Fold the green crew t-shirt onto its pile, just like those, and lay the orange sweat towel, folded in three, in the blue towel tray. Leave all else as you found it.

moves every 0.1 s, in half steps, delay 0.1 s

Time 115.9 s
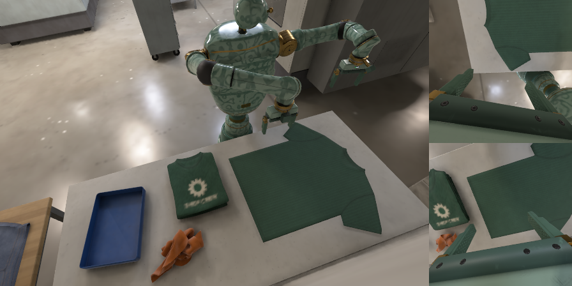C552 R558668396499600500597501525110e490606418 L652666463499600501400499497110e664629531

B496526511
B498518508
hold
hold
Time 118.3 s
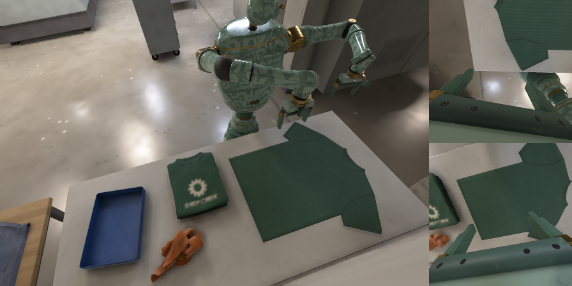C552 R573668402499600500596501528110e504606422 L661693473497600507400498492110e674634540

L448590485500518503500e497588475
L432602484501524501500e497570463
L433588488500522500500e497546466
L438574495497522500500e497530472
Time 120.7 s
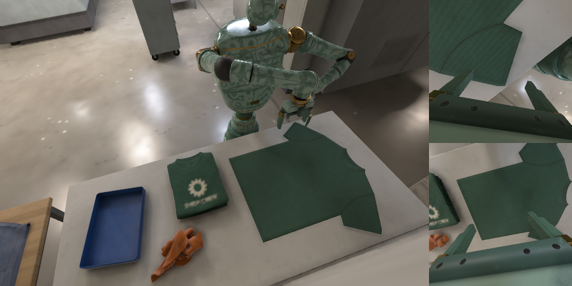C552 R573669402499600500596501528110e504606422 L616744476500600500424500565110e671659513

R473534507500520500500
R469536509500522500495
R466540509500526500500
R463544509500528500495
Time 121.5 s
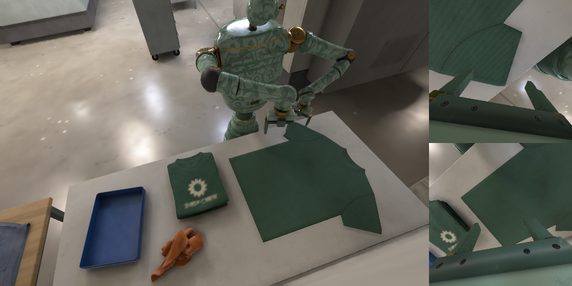C552 R558687406499600500600501490089e490613416 L616744476500600500424500565110e671659513

R455558512501536499500
R452558512501536499494
R452560512500536500500
R451562513500536500494
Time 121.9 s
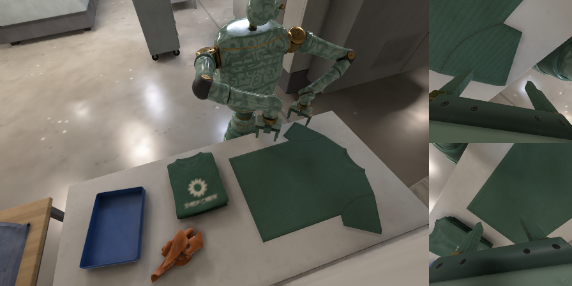C552 R548700408500600501593500465077e481620414 L616744476500600500424500565110e671659513

R451562513500538500500
R452560512500538500494
R452560512500536500500
R452560512500536500495
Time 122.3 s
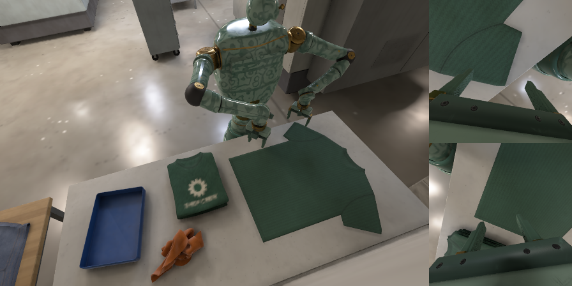C552 R538713411500600500580500440065e473628413 L616744476500600500424500565110e671659513

R453558510500534500500
R453558510500534500495
R455556512500534500500
R458552512500532500496
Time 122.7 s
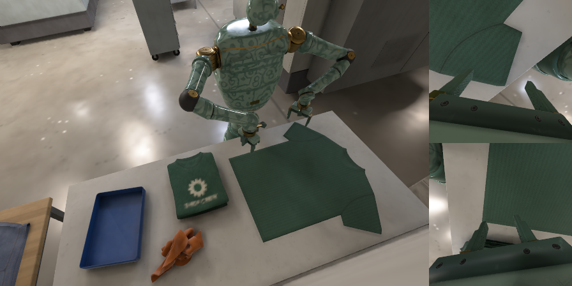C552 R528726413500600501562501421055e465636414 L616744476500600500424500565110e671659513

R459548510500530500500
R462546510500528500496
R466544509499526499500
R469540509499524499497
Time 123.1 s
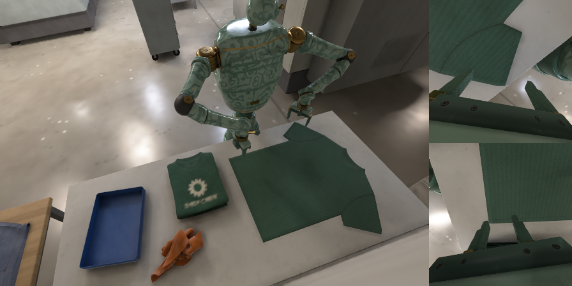C552 R519736415500600501543500410047e458643416 L616744476500600500424500565110e671659513

R473534507500520500500
R476528504500518500500
R484518504
hold
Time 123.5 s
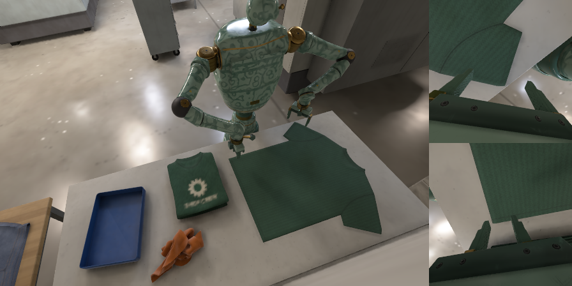C552 R514743416500600500530500404044e454648419 L616744476500600500424500565110e671659513

hold
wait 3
R501498501
hold
hold
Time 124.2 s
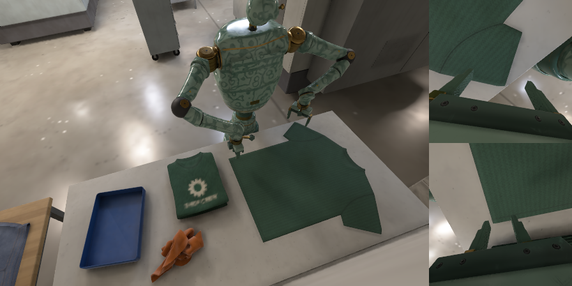C552 R514744417500600500530500404044e453649419 L616744476500600500424500565110e671659513

hold
R500512500 L500512500500500500460
R500526500 L497526500500500500460
R499536501 L497536500500502500460
R500540503 L497540500500502500470
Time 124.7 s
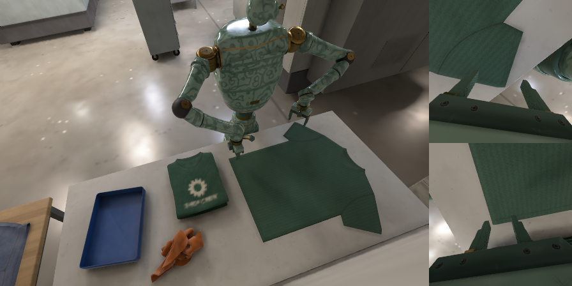C552 R514746417500600500530500404044e454651419 L616746476500600500424500565074e670661512

R500542503 L499542499
R499542501 L497542500
R500536500 L499538501
R500530500 L499532501
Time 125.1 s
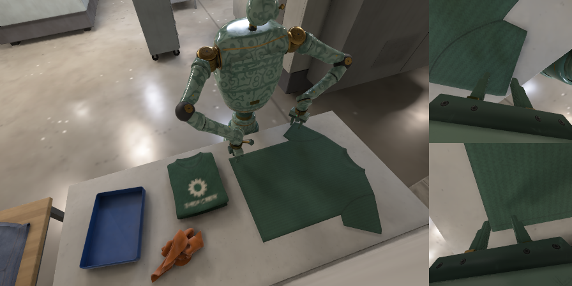C552 R514755417500600500530500405044e456656419 L615755475500600500425500566044e668666510

R499522501 L500520500
R499514501 L500512500
R500510500 L500510500
R501508501 L500510500
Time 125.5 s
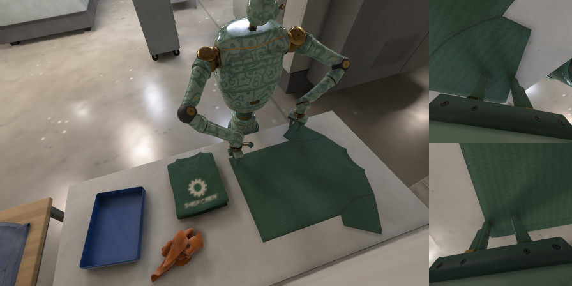C552 R513761417500600500530500405044e458660420 L615761475500600500425500566044e667668510

hold
hold
hold
R500502500500500500495 L500508500500500500495
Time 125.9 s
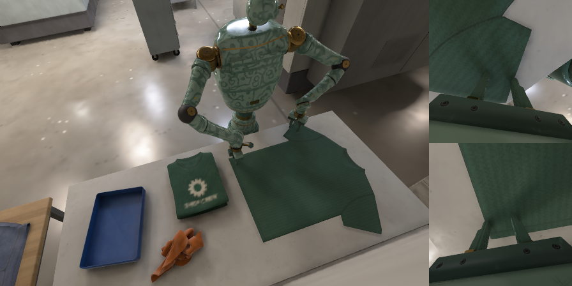C552 R514761417500600500530500404044e458660420 L615761475500600500425500566044e667668510

R500502500500500500490 L500506500500500500490
hold
R500504500501500501495 L501504501499500499495
hold
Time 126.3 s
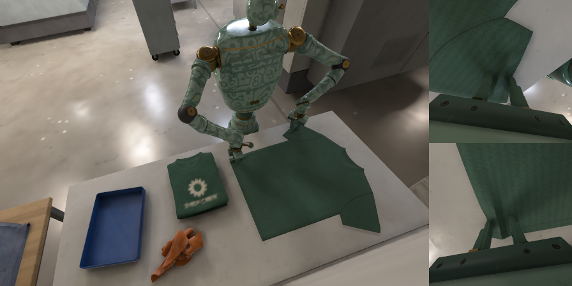C552 R514761417500600500530500404029e458660420 L615761475499600500425499566029e667668509

hold
hold
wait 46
R499502501500500500495 L503506500500500500495
hold
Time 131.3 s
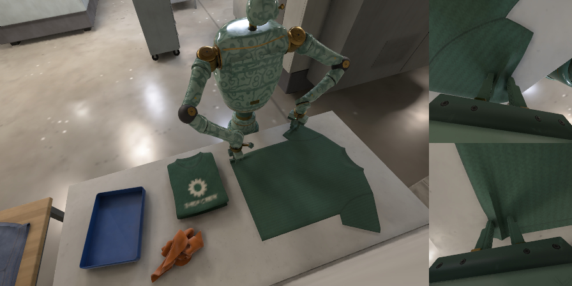C552 R514761417500600500530500404029e458660420 L615761475499600500425500566028e667668510

L501504501501500499497
hold
hold
R500504500500500500495 L500506500500500500497
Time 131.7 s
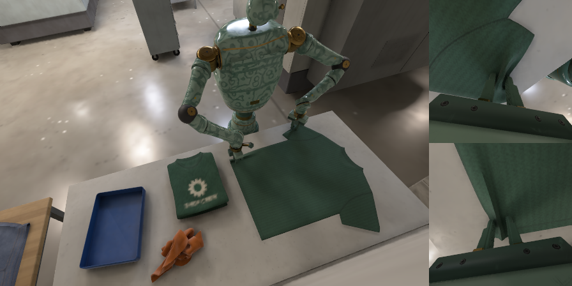C552 R514761417500600500530500404024e458660420 L615761475500600500425499566022e667668509

hold
hold
R500504500501500501495 L501504501499500499495
hold
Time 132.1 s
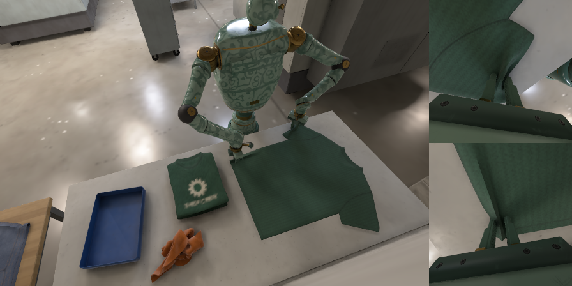C552 R514761417500600500529500404014e458660420 L615761475500600500425499566014e667668509

R499502501500500500497 L501506501500500500500
hold
R500504503500500500494 L501504501500500500493
R500504503501500501494 L501506501500500500493
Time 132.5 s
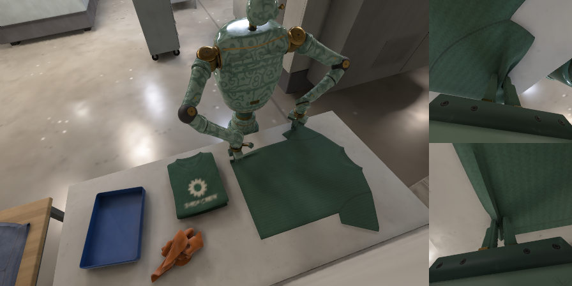C552 R514761417500600499529499404005e458660420 L615761475500600500425500566006e667668510

hold
hold
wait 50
R499498504503500500500 L500500503503500500500
R497492509506500500500 L499494507506500500500
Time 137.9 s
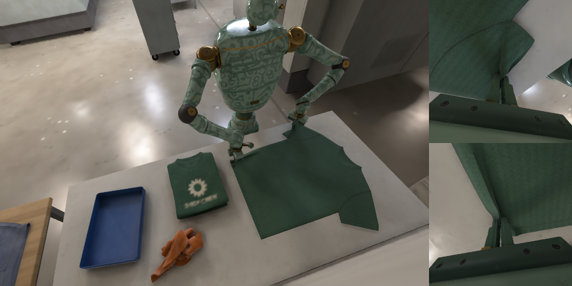C552 R514761417500600500529500404005e458660420 L615761475499600500425500566006e667668510

R497486509 L497490509
R496486510504500501500 L497488511504500501500
R493492518504500501500 L496490518504500501495
R493496527506500503500 L492496526504500501500
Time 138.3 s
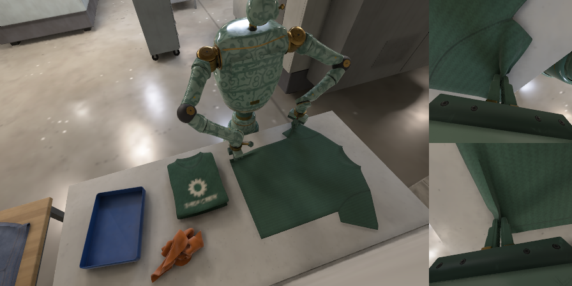C552 R513759419499600503529503404005e457659420 L614759477499600503425497566006e667667510

R490498535506500503500 L489500534504500501500
R488500541507500501500 L488500541504500501500
R485500547507500501500 L488498547507500501500
R485500550509500503500 L485498550507500501500
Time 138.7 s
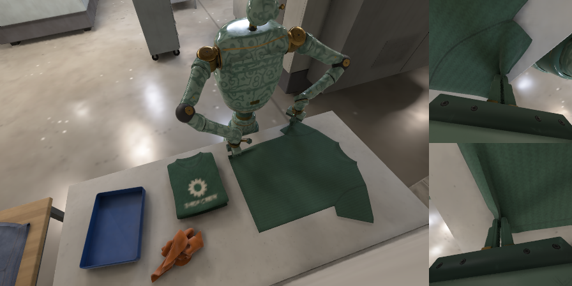C552 R511759427498600508529508405005e455659421 L612758485498600507425494566004e668667512

R485500552509500503500 L485498552507500501500
R483500554509500503500 L485500555507500501500
R483498554509500503500 L483500557509500503500
R485498555509500503500 L483498554507500504500
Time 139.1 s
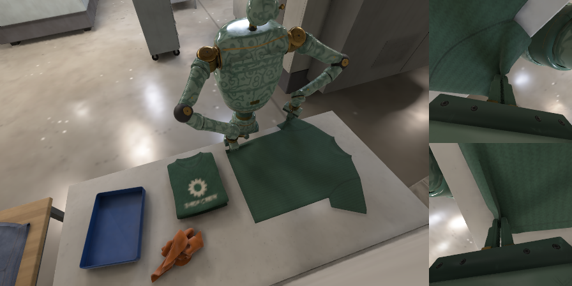C552 R507758438496599513529514405005e453660422 L609758496497599512425490565004e668668516

R483500554509500503500 L485498552506500503500
R485500550509500503500 L483500551507500501500e500504508
R486500548509500503500 L486500548507500501500e499504507
R488500544507500501500 L486498543507500501500e500504508
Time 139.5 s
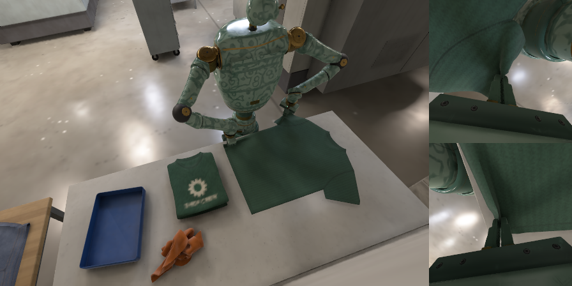C552 R504758449494598519529520406005e451662423 L605758507495598517425485565004e668669519

R489500537507500501500 L489500537506500503500e499504510
R492498531 L492500531504500501500e500502508
R494498517 L496498518
hold
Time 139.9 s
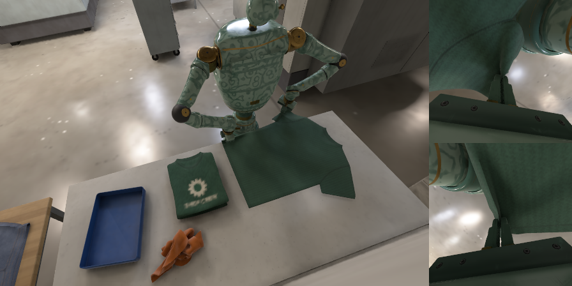C552 R502758456493597523528524407005e450663425 L603758514494598520425482564004e668670521

L499500501
hold
hold
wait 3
R500496500503500500500 L500486500501504501500
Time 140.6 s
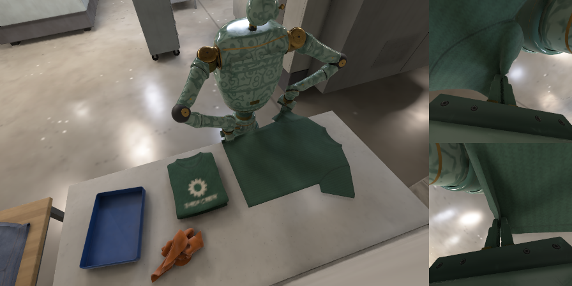C552 R502758456493597523528524407005e449663425 L603758515494598520425482564004e668670521

R500490500504500501500 L500472497503508503500
R500488500504500501500 L501466496503510503500
R501486499504500501500e504486493 L501462493504510504500
R501484496504500501500 L503458491504512504500
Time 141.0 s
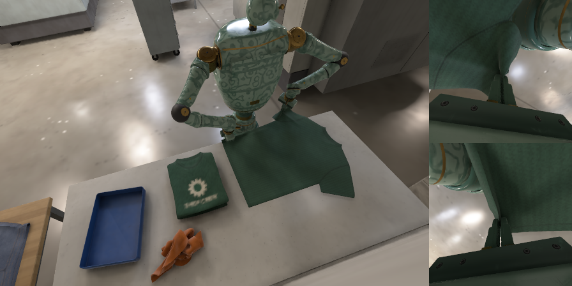C552 R502756456492596525528527408005e449662424 L603752514494597522430480568004e669667522

R501484496504500501500 L503456486503514506500
R501482493506500503500 L506454480503514506500
R503482491507500501500 L507452476504516504500
R504482487507500501500 L508454466506516506500
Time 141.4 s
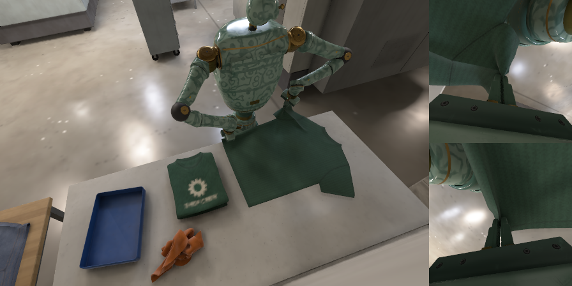C552 R502752455491595529528530409005e450659423 L604742510492597525438476574004e671662521

R504482484506500503500 L511454460506516506500
R506482483506500503500 L514454455504518507500
R504484482507500501500 L514454452504518507500
R506484480507500501500 L515458445504518507500
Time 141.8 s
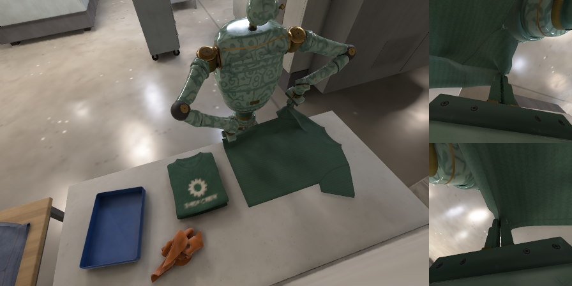C552 R503749451490594533527535410005e450656422 L607732501491595529449471581003e672656518

R507484476507500501500 L516462438504518507500
R508486472509500503500 L519470432506518508500
R508488474509500503500 L521474428504520510500
R510492473507500501500 L523480425503520508500
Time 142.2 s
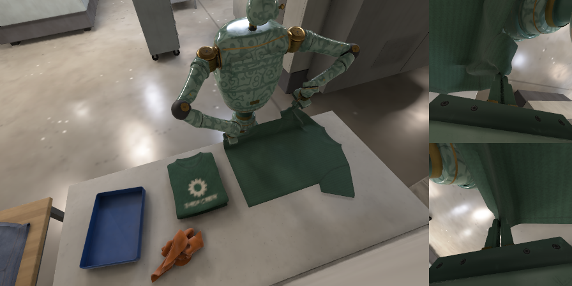C552 R505746446488591539527540412005e452654421 L611725488490594533462465586003e673652512

R508494472506500503500 L522488423503520508500
R508496469507500504500 L522496423503520508500
R510498470509500503500 L522502423503518508500
R508500472507500501500 L522510426503518508500
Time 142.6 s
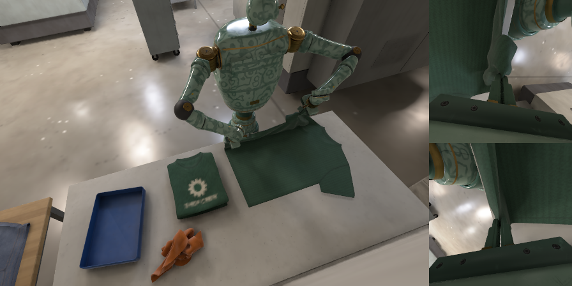C552 R507745440487589543526546415005e455653419 L616723471488592538478461589003e671651502

R507504473507498501500 L521516428503518508500
R508506474507498501500 L521524433503518508500
R507508476507500501500 L521530436501518510500
R507510479506500503500 L518534442501518510500
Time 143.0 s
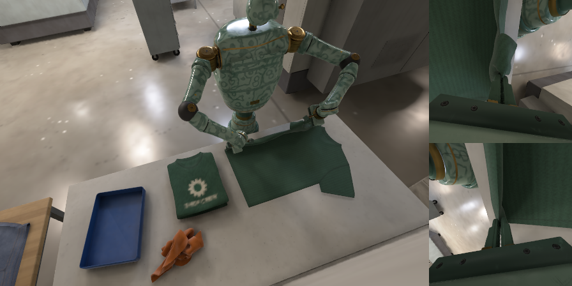C552 R509746434485586548526551418005e460654418 L621727456487590542493457590003e666654492

R506512480506500503500 L515538448501518510500
R506512483506500503500 L512542456501516507500
R506512486506500500500 L512546462501516507500
R504514487506500500500 L512548467501516507500
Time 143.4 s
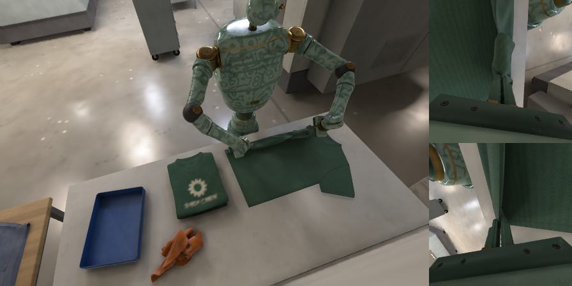C552 R510748430484584552525555420005e465656417 L624735445486588546507455589003e659659483

R503514489506500503500 L510548473500514508500
R503514491506500503500 L508546480500514508500
R501514496504500501500 L507546487501512507500
R500514497504500501500 L504544490500512506500
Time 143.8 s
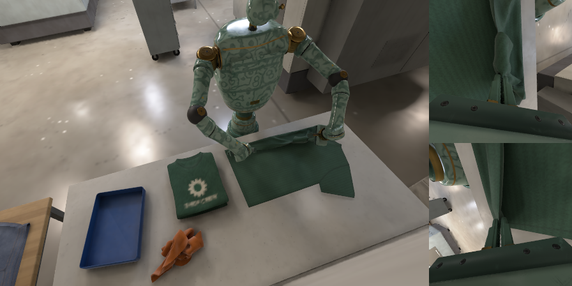C552 R511752427483581556524559423005e469659417 L626745439484586549520454587003e650666477

R500514497504500501500 L501542496500512506500
R501512499 L501538499501510504500
R500510500503500500500 L501530499501508504500
L500518500
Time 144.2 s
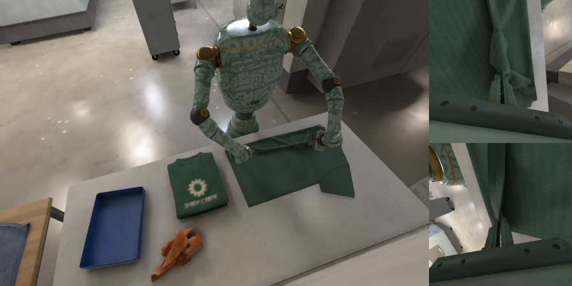C552 R511755427482579558524561424005e472662418 L626753437484584551528454584003e643672474

R500502500
hold
hold
hold
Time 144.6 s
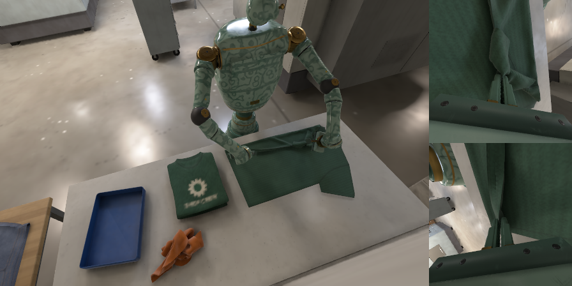C552 R511755427482579559523561425005e473663418 L626755437484584551530455584003e641674473

hold
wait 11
R500498500501500501517 L500498500499502501519
L500496500
R500496497500500500511 L500496497500500500521
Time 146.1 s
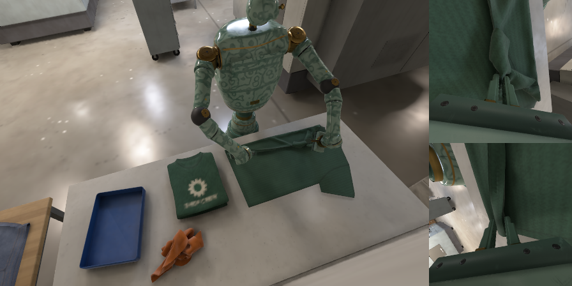C552 R511755427482579559523562425022e473663418 L626755437484585551530455584022e641674473

R500496497 L499496496
R500496497500500500508 L499496496500500500508
R501496496 L500496497
R501494496500500500508 L500496497500500500508
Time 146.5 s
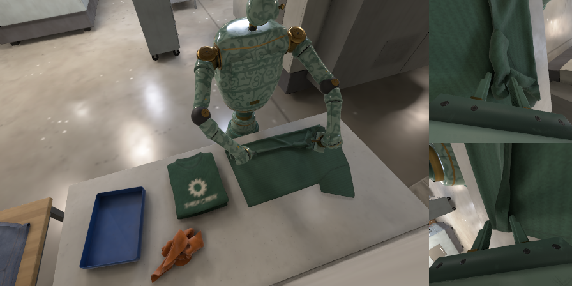C552 R511754426482579559523562425038e473662418 L626754436484585551530455584038e641673472

R501496496 L500496497
R501496496 L500494494499500499500
R504494484496500499500 L497492483496498496500
R508492472491500497500 L497490472493496496500
